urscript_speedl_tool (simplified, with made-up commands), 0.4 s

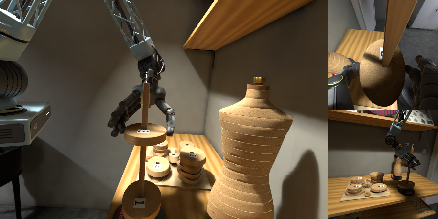R -45 151 511, 3 70 -71, -100 -1 -5, 115, tips 0 -71 176, 30 94 177, 0 67 178, -30 94 176. Camera 449, 1 17 98, 100 -7 0

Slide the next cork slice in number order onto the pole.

speedl(in_tool([-0.160, 0.001, 0.161, 0.00, 0.00, 0.00]), a=5)
rq_move(89)
set_thumb([0.000, 0.000, 0.000])
set_index([0.000, 0.000, 0.000])
set_middle([0.000, 0.000, 0.000])
set_ring([0.000, 0.000, 0.000])
